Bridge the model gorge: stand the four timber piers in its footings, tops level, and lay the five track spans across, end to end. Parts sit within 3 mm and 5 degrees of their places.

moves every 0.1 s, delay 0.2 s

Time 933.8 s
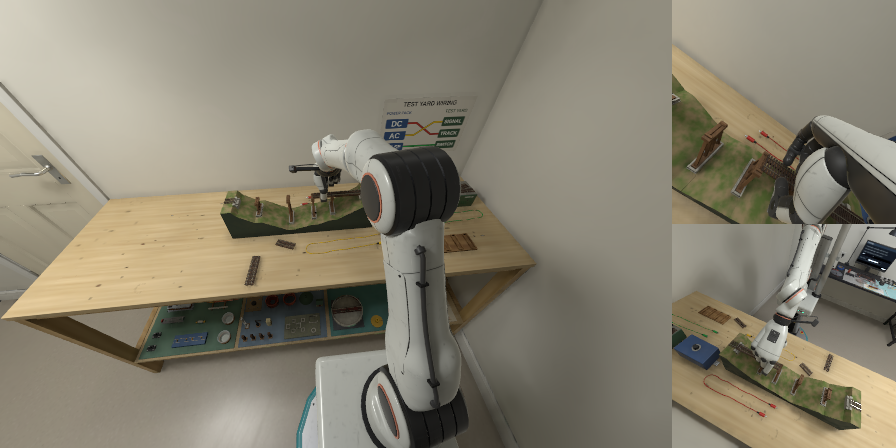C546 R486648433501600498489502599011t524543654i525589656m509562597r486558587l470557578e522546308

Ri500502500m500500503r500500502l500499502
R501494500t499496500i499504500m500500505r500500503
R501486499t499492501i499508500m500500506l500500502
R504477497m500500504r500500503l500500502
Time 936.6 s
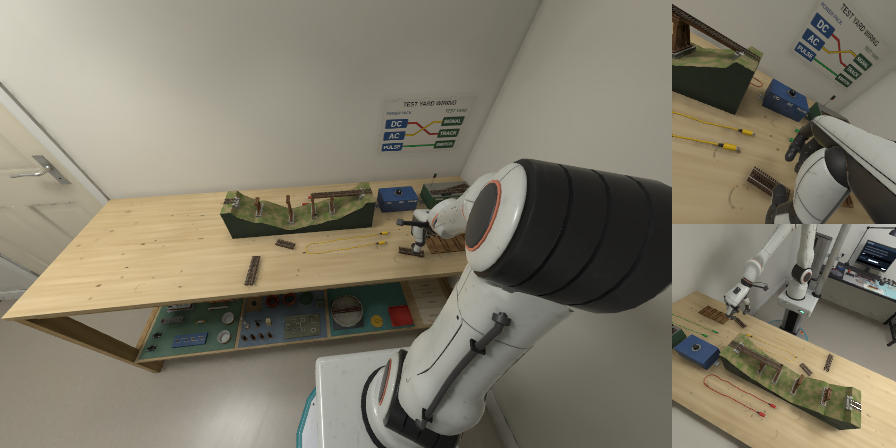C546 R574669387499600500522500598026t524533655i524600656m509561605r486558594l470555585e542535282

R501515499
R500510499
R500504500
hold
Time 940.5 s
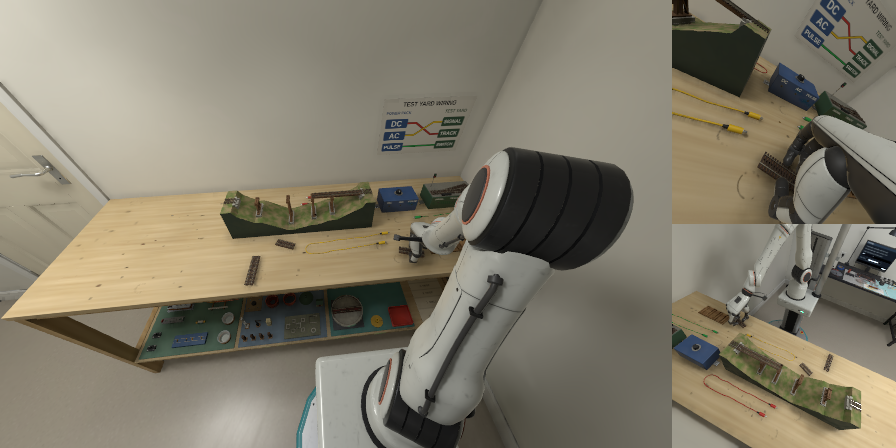C546 R574682386500600500522500598011t524544654i525589656m509562597r486558586l470557578e547538292

R500498499
R500493499
R500487499
R498484500
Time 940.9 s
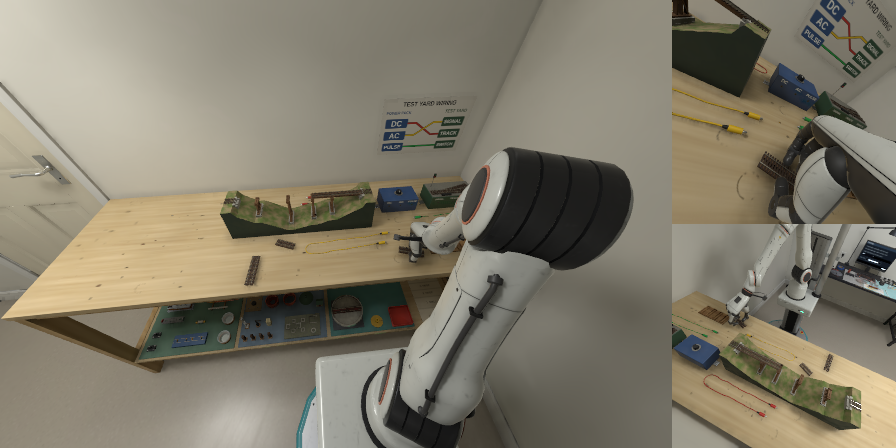C546 R574682386500600500522500598010t525544654i525589656m509562597r486558586l470557578e546538291

R496485501
R496486501
R496486501
R494485501
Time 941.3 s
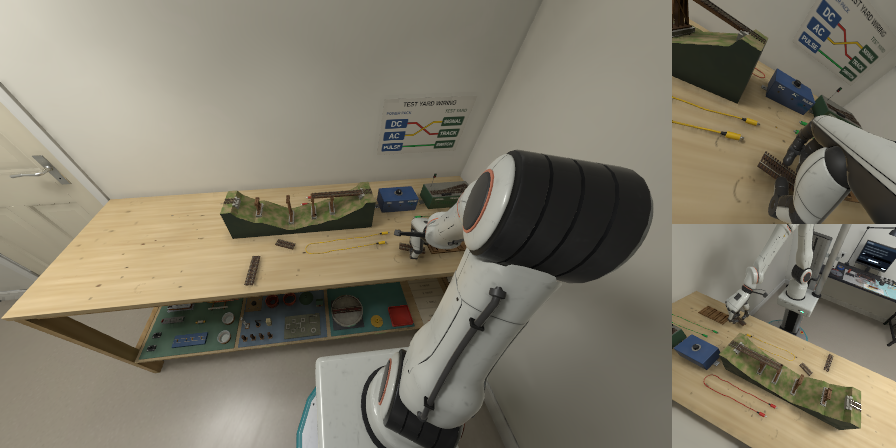C546 R573676387500600501522499598010t525544654i525589656m509562597r486558586l470557578e544536286

R490483503499499500500
R487482504
R486482505500498500500
R485481505
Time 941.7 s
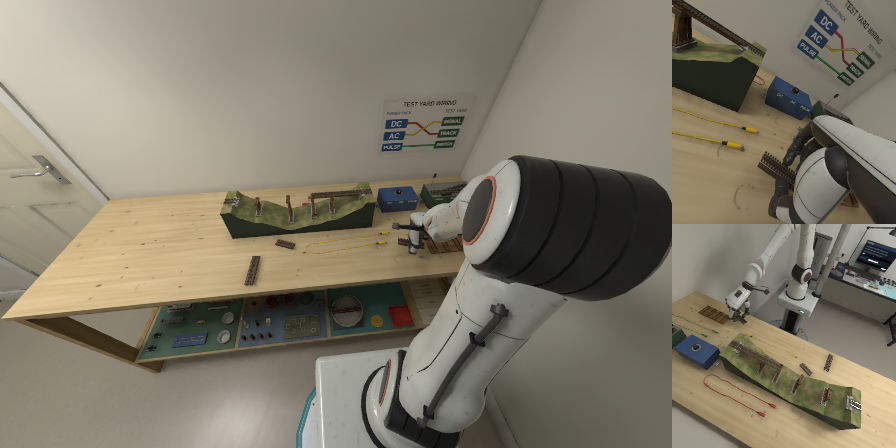C546 R570669388500600500521500598010t525544654i525589656m509562597r486558586l470557578e541535282

R477477509500498501500
R468473512500497501500
R462473515500497500500
R458474516500497500500
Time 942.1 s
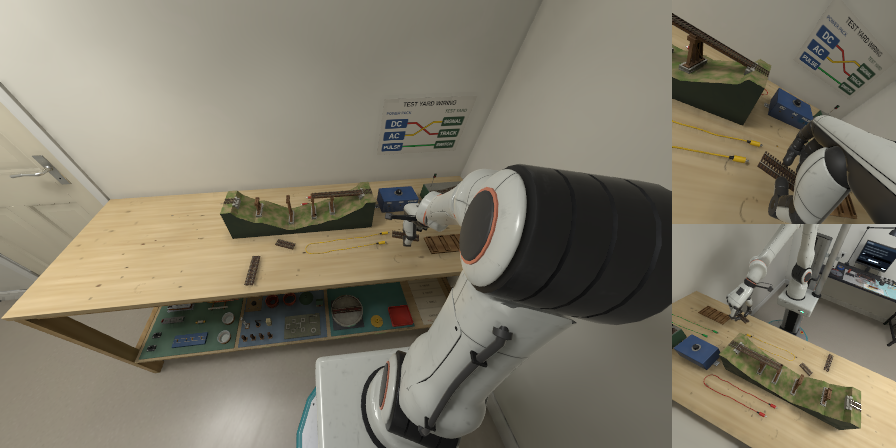C546 R561660391500600501518499598010t525544654i525589656m509562597r486558586l470557578e538534277

R456475517500496501500
R455477517500496501500
R453479518500496501500
R454482517500495501500
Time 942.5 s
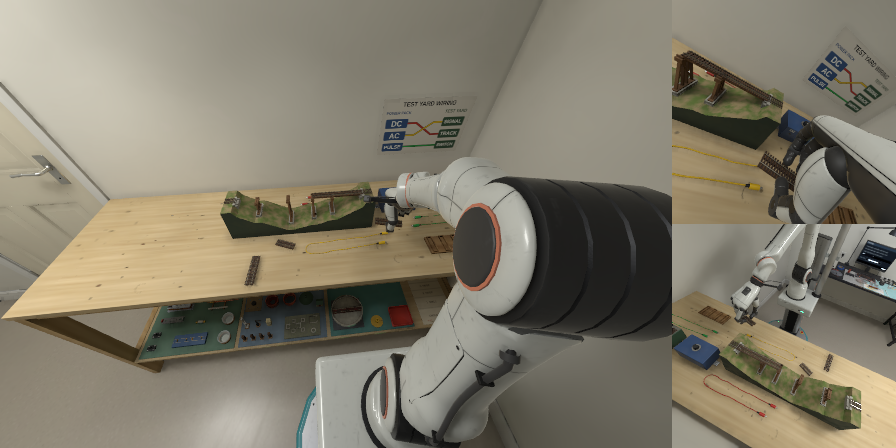C546 R543649399500600500513499599010t525544654i525589656m509562597r486558586l470557578e536534275

R453483518500495501500
R453484518500496501500
R452485518500496502500
R452486518500495502500
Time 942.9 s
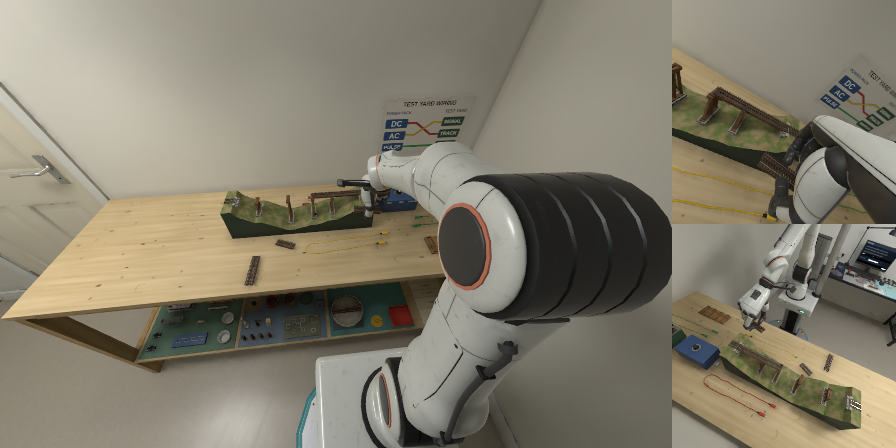C546 R523641407501600500507500600010t525544654i525589656m509562597r486558586l470557578e534534280

R452488518501495501500
R452489518501496501500
R452491518501496501500
R451492519501495501500
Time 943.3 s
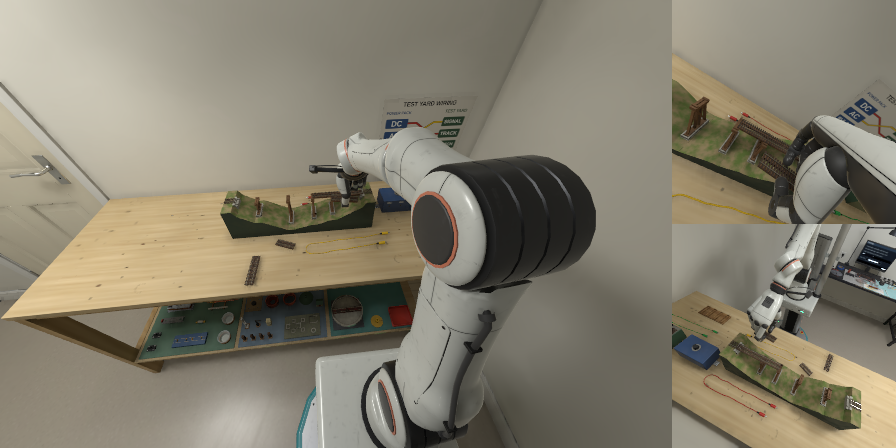C546 R502636415501600500501500600010t525544654i525589656m509562597r486558586l470557578e529536288

R451495519500495501500
R453498518500496501500
R453504518501496502500
R457509517501496502500
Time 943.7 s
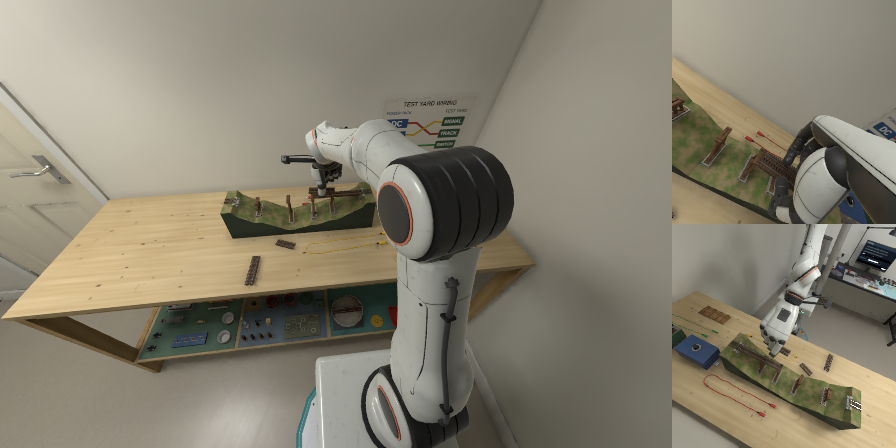C546 R481633423501600499494501600010t525544654i525589656m509562597r486558586l470557578e522541299

R467515513501497501500
R481520507502498501500
R493519502
R499515500t499504498
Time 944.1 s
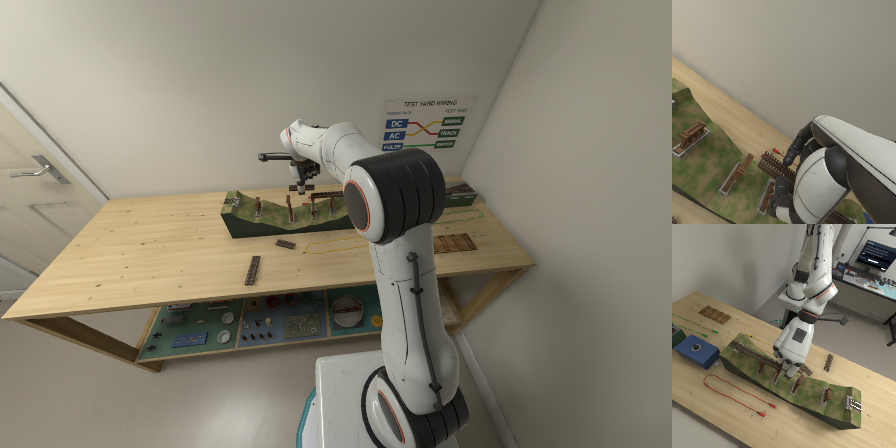C546 R464638430500600499489501599010t525544654i525589656m509562597r486558586l470557578e515547307

R502508499
hold
hold
hold
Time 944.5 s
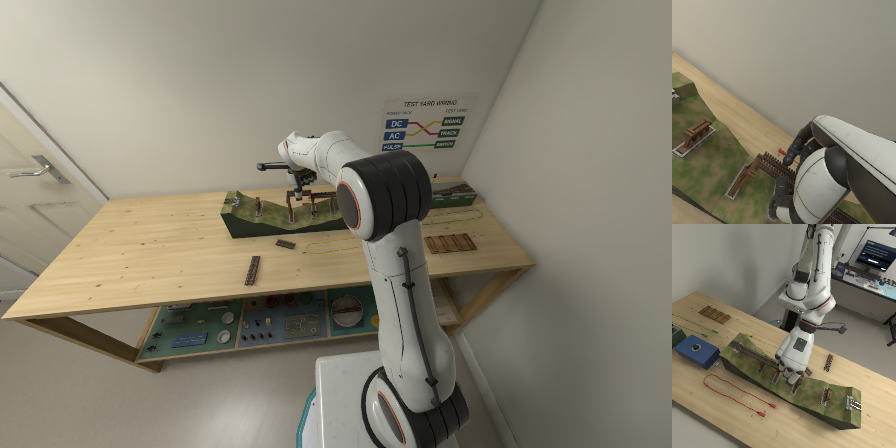C546 R463644430499600501489499599010t524545654i525589656m509562597r486558586l470557578e515548308

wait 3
R502499499
hold
R502498499
hold
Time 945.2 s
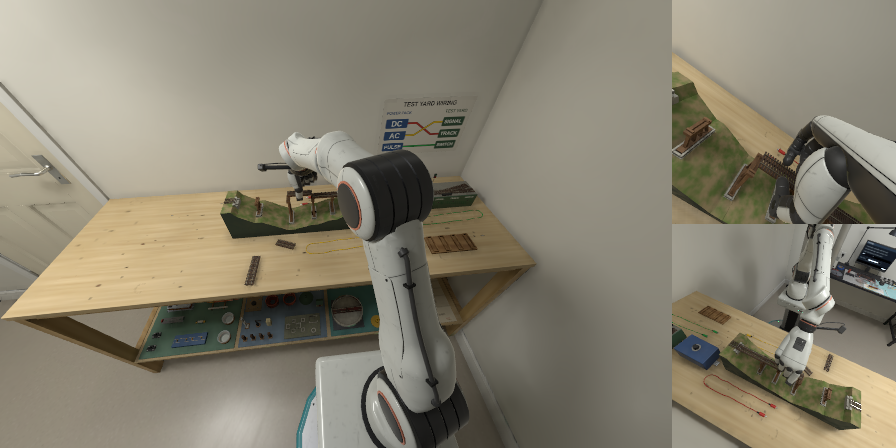C546 R463644430499600501489499599010t524545654i525589656m509562597r486558586l470557578e515547308

hold
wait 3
R501501499
R500503499500501499500
R500504499
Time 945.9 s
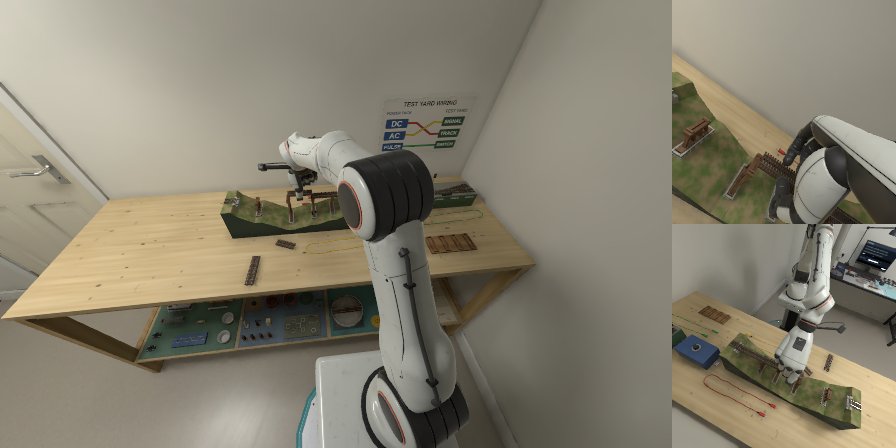C546 R463644430499600501489499599010t524545654i525589656m509562597r486558586l470557578e515547308

R500504499
R501504499
R501504499
R502504499
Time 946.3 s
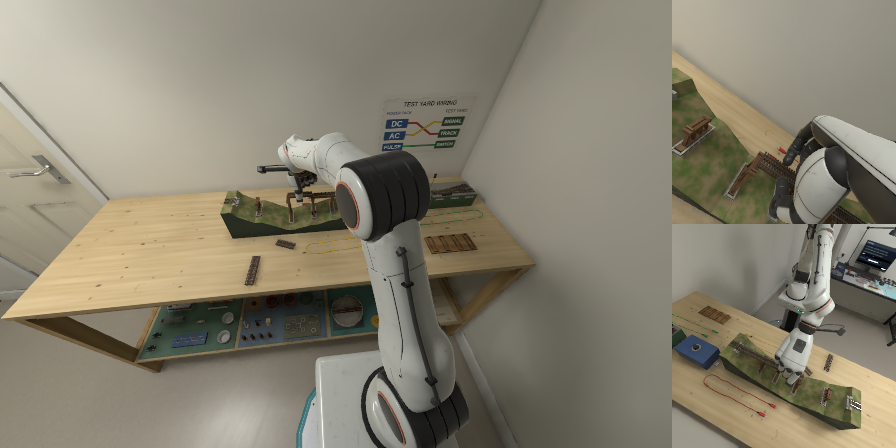C546 R463646430500600501490499599010t524545654i525589656m509562597r486558586l470557578e514548309

R502503499
R502502499
hold
hold
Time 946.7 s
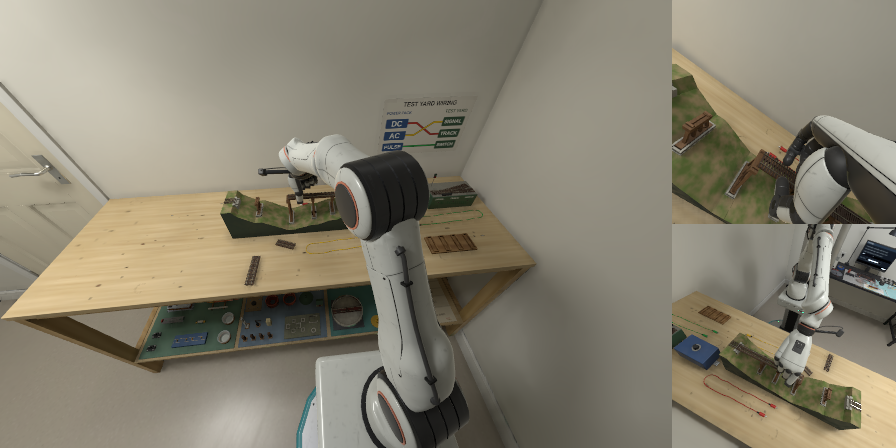C546 R463648430500600501490499599010t524545654i525589656m509562597r486558586l470557578e514548309

R501499499t500502499i500498499
R501498499t500501500i500499500
Rt500499500i500501500
Rt500498500i500502500
Rt500497500i500503500
hold
R501497499t500498500m500500501r500500501l500500501
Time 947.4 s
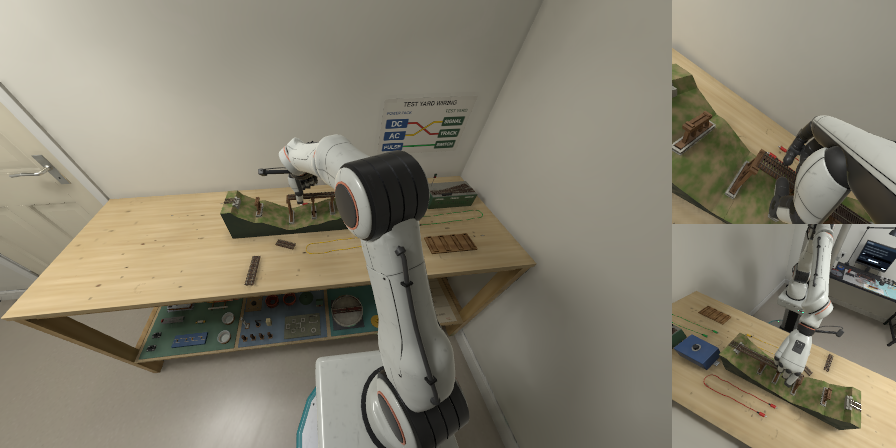C546 R463648430500600501490499599012t523543654i525591656m509562597r486558586l470557578e514548309

R501491499t500493501i499506500m500500504r500500503l500500502
R500483498t500492501i499507500m500499506r500498504l501499504
R498477494500497500500m500500506r500498504
R494478488500492499500t500497500m500500504r500500503l500500502
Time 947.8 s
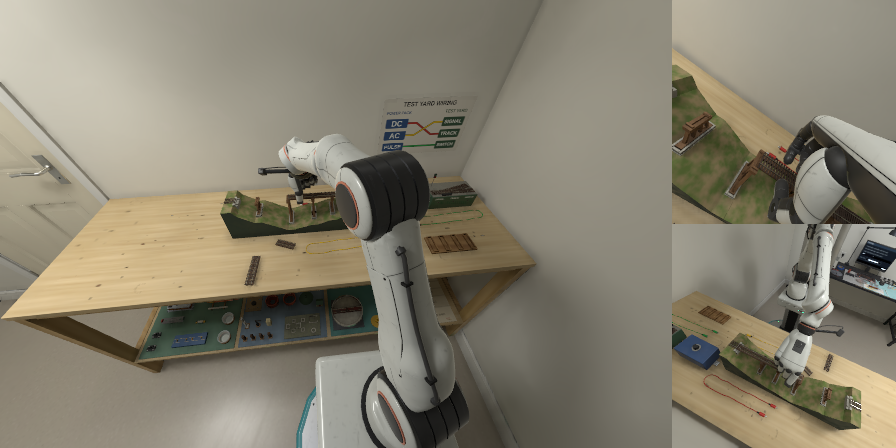C546 R463646430500600501490499599020t523538654i524596656m509562600r486558588l469556580e515548308

R489486480500487500500r500500502l500500502
R485495474500484500500m500500501r500501502l500500502
R485501473500483500500
R484503472499482501500
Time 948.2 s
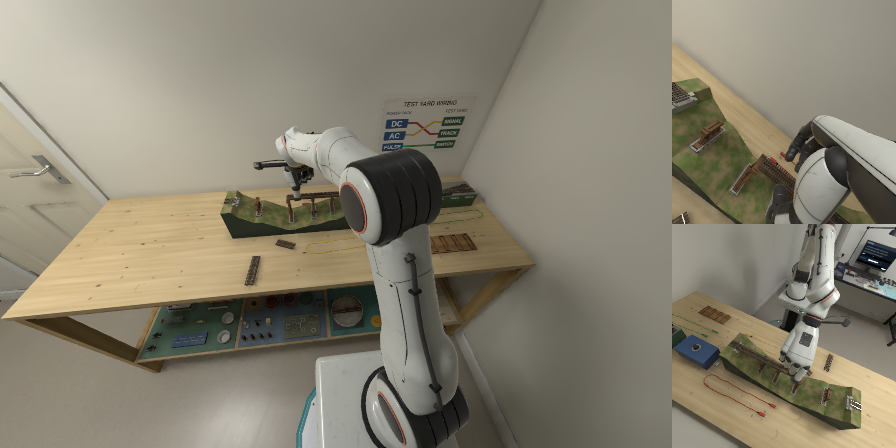C546 R459639424501600501476499597026t523533655i524599657m509562605r486557592l470556583e516544303

R484506472499482501500
R484508472499482501500
R483509471499481501500
R483509471499481501500
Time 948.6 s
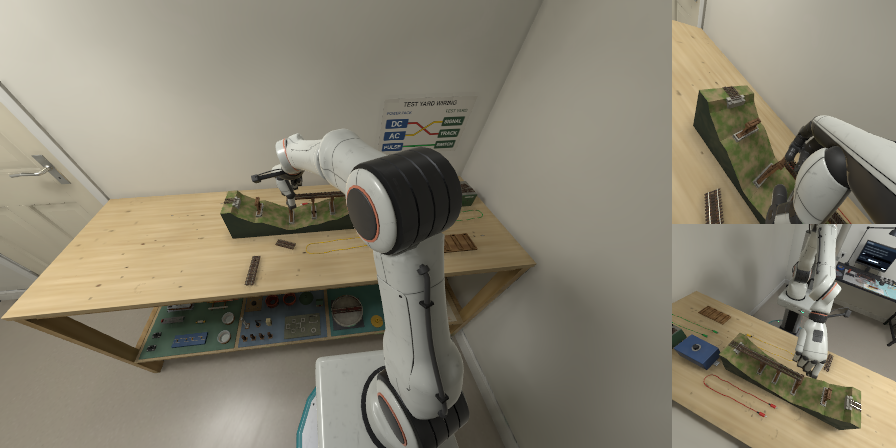C546 R452641412501600502451499587026t523533655i524599657m509562605r486557593l470556584e518542298

R484511471499482501500
R484512472499482501500
R484512472499482501500
R484513471499482501500
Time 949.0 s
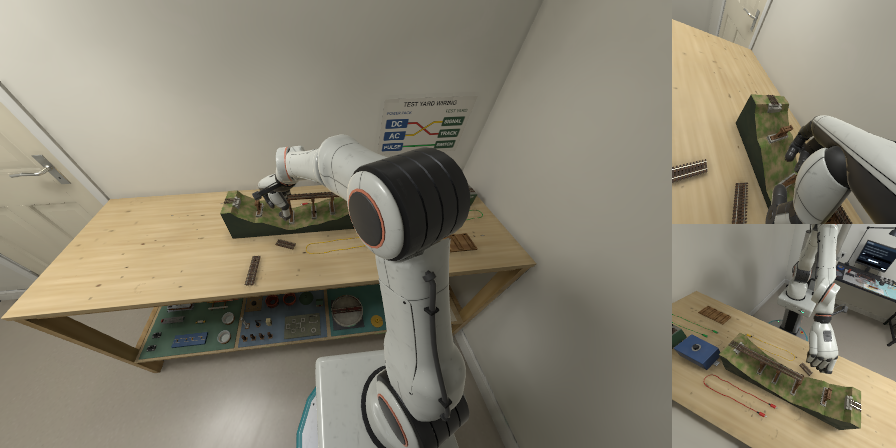C546 R444646400501600502429500570026t523533655i524599657m509562605r486557593l470556584e518541296

R484514471498482501500
R484515472498482501500
R483517471499482501500
R483518471499482501500
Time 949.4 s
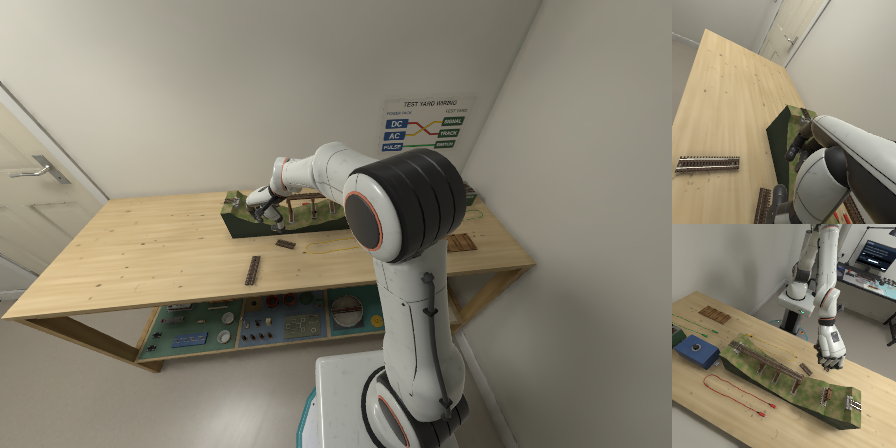C546 R437651388501600501412500548026t523533655i524599657m509562605r486557593l470556584e516542297

R484519471499482501500
R484520472499481500500
R484524472499482500500
R484526473499483501500
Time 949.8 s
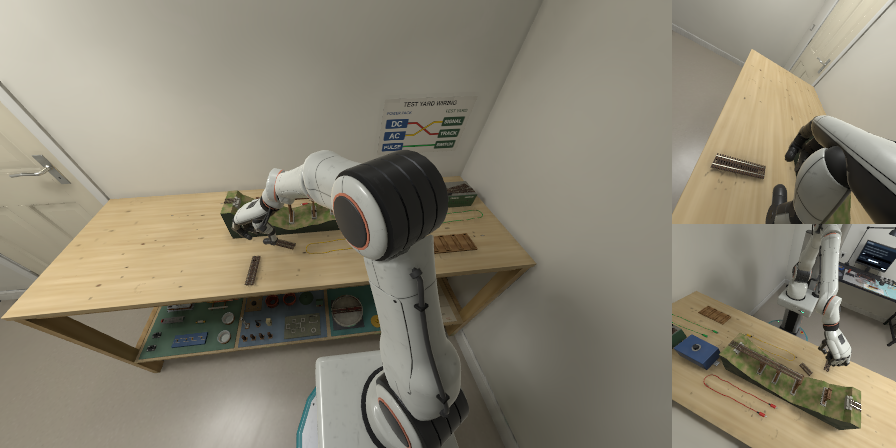C546 R429659376500600501403500522026t523533655i524599657m509562605r486557593l470556584e512544299

R488527479499487501500
R493525487499492501500
R498521493499496501500
R501515497
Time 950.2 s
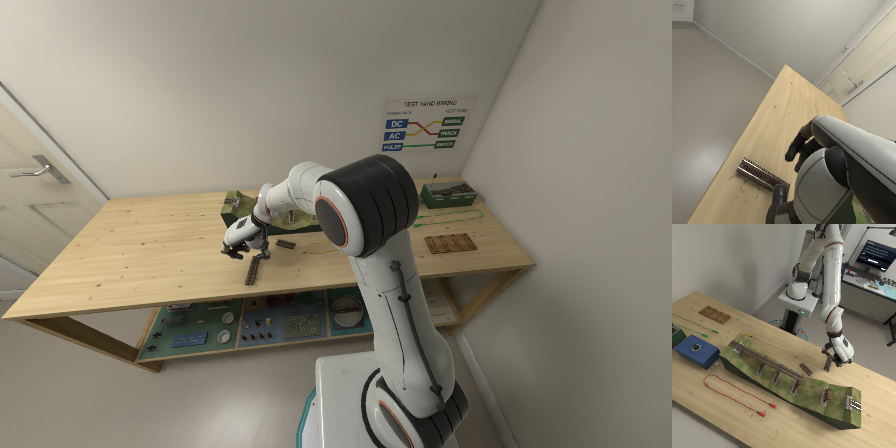C546 R423670367500600501400500500026t523533655i524599657m509562605r486557593l470556584e506548304

R501506499499500500500
R501501499
hold
hold
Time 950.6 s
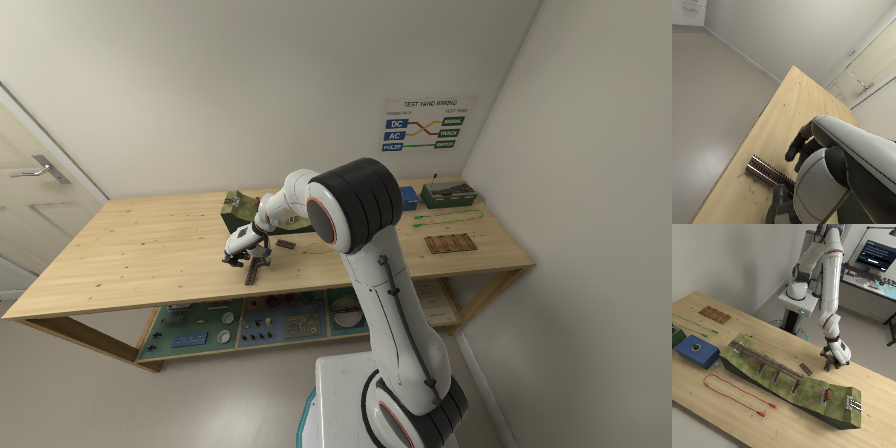C546 R422676365500600500400500498026t523533655i524599657m509562605r486557593l470556584e505549306

hold
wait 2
R501504500
R501509500
R502512500
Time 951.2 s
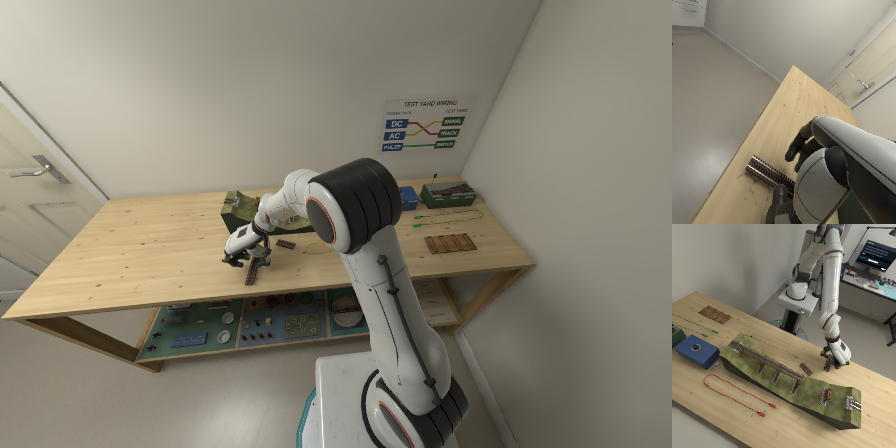C546 R422677366500600500400500498026t523533655i524599657m509562605r486557593l470556584e505550306

R502512500t500504500i500497500
R502511500t500504499i500498499
R501508500t500503500i500498500
R501504499t500502500i500498500
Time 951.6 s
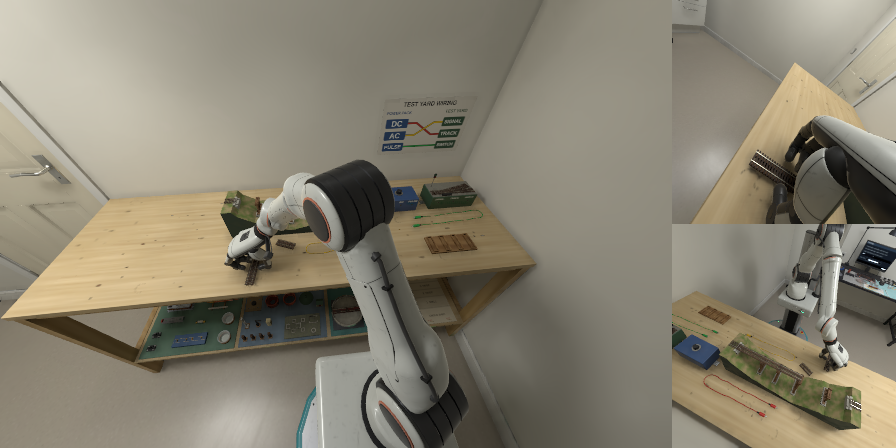C546 R423682366500600499400500498023t523536655i524597656m509562605r486557593l470556584e503552308

R501501499t501504499i501496499m500500497r499500497l501500497
Rt501500500i500499500m500500501r499500500l501500500
Rt500501500i500498500r500500501
Rt500505501i500493501l500500502
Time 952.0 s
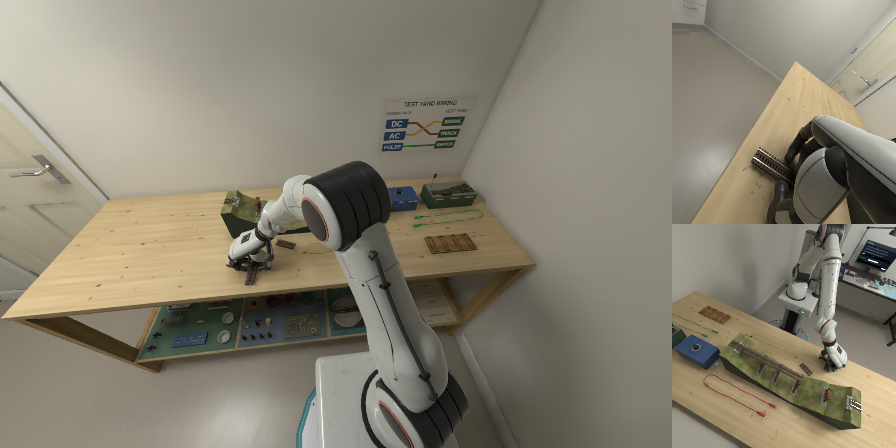C546 R423684366500600500400500498018t524539654i524595656m509562604r486557592l470556583e503552309

Rt500511500i501489500
Rt500501500i500499500m500500499
Rt501502498i501498498m500500497r500500497l500500497
Rt501501498i501499498m500499495r500500496l501500496
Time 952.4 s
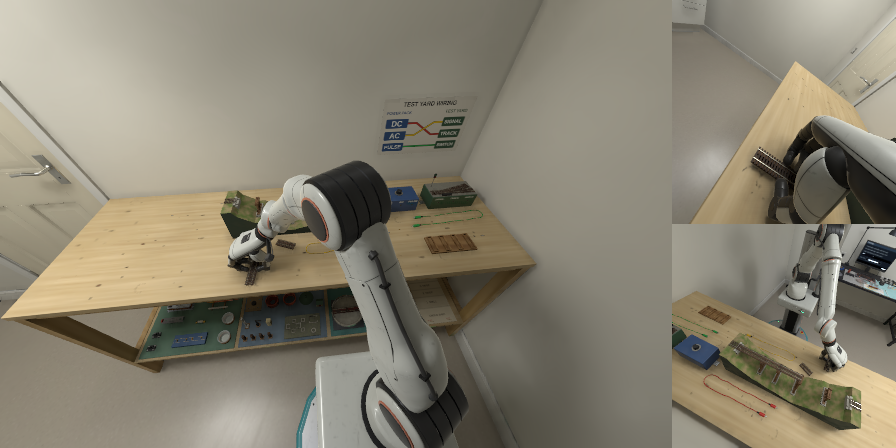C546 R423683366500600500400500498012t524542655i524590657m509562605r486557594l470556585e503552309

Rt500503499i500497499m500500495r500500496
R501498499i500497499m500500496r500501496l501501497
R501497499m500501497
R501496499t501503499r499501497l500501498
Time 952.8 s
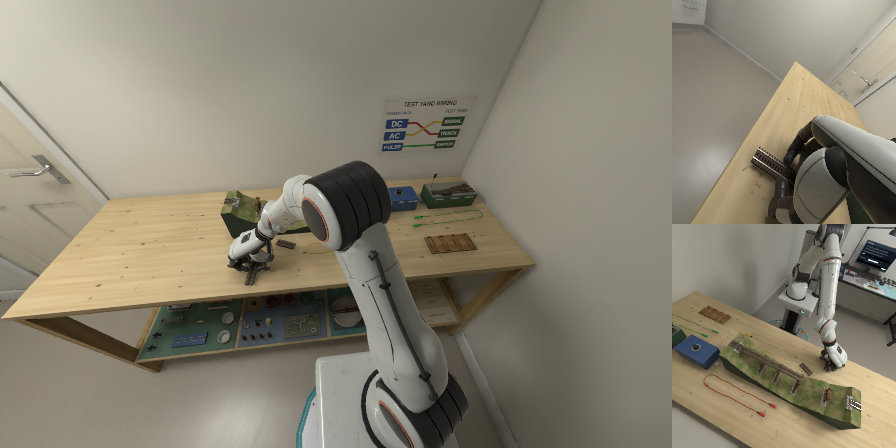C546 R423683366500600500400500498012t524543654i525590656m509562599r486557589l470556580e503552309

R501497499m500500498
R500497500i500497500
Rt500503500
hold
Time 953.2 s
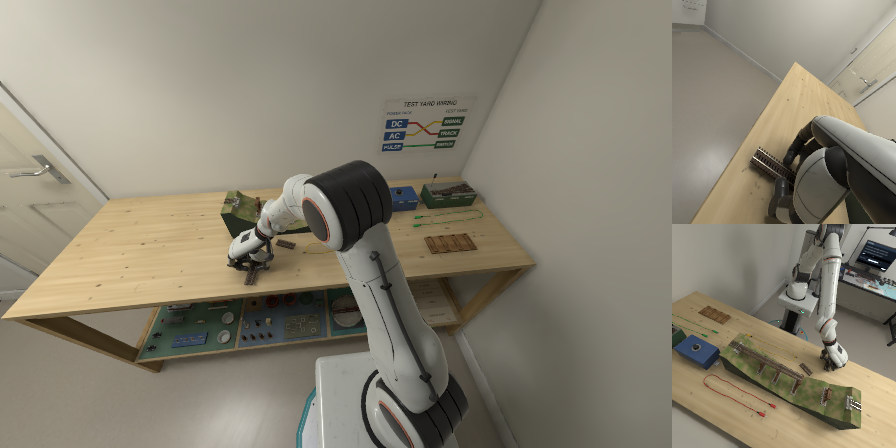C546 R423682366500600500400500498011t525544654i525589656m509562597r486558586l470557578e503552308

hold
R502492499t500504499i501496499
R502485500
R502476505501504500500
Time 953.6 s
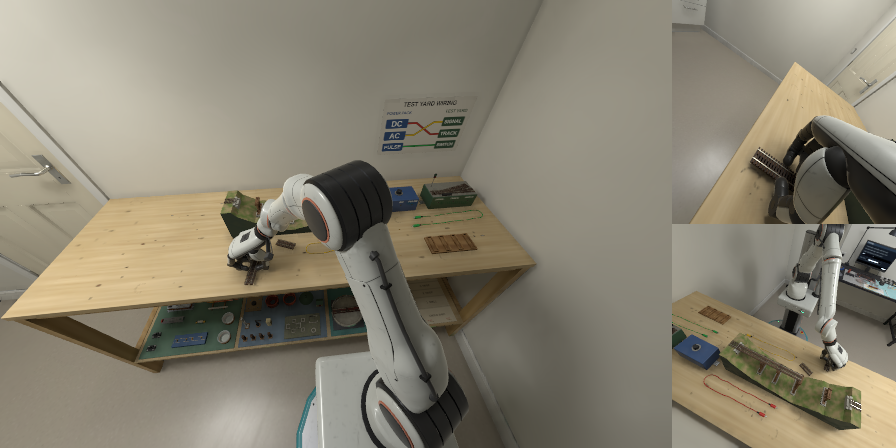C546 R423682366500600500400500498010t524544655i525589657m509562597r486558586l470557578e504551308

R503471511500508500500
R505469517500512500500
R506470522500516500500
R506472524500518500500
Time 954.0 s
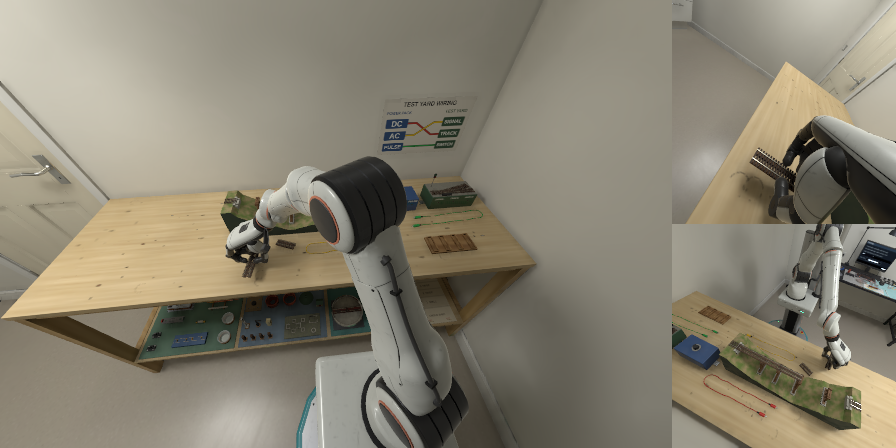C546 R424670371500600500400500509010t524544655i525588657m509562597r486558586l470557578e507547304

R507474526500518500500
R507476525501517500500
R506477525501518500500
R506479524501518500500
